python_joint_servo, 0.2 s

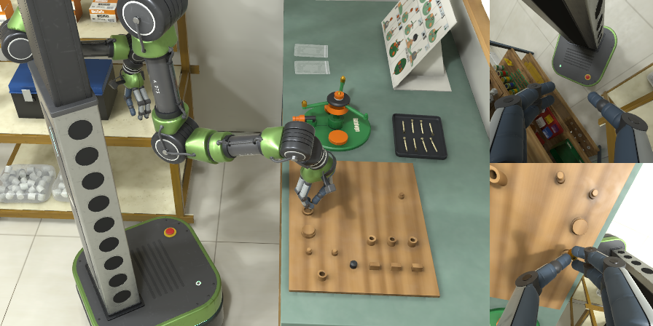R joints 52 -2 117 27 -89 138, 355 -495 939, -6 2 -100, -100 6 6, 0, tips 0 -9 145, 12 9 146, -12 7 146. L joints -6 -48 128 -15 -95 -73, 116 189 827, -9 -39 -92, -24 90 -36, 49, tips 0 34 146, 12 -32 146, -12 -33 147. Torso joints 692. Base. Camera -291 -1390 2118, 33 64 -69, 89 -46 -1
right.servo_j([0.899, -0.042, 2.044, 0.469, -1.550, 2.404])
right.gripper.move(0.000)
right.move_thumb(0.000, -0.009, 0.145)
right.move_index(0.012, 0.009, 0.146)
right.move_middle(-0.012, 0.007, 0.146)
left.servo_j([-0.112, -0.845, 2.231, -0.256, -1.652, -1.282])
left.gripper.move(0.049)
left.move_thumb(0.000, 0.034, 0.146)
left.move_index(0.012, -0.032, 0.146)
left.move_middle(-0.012, -0.033, 0.147)
torso.move(0.692)
base.move(0.000, 0.000, 0.000)

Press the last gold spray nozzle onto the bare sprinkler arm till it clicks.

right.servo_j([0.722, 0.017, 2.022, 0.483, -1.578, 2.436])
right.move_thumb(0.000, -0.005, 0.143)
right.move_index(0.012, 0.005, 0.145)
right.move_middle(-0.012, 0.004, 0.145)
left.gripper.move(0.050)
left.move_index(0.012, -0.033, 0.146)
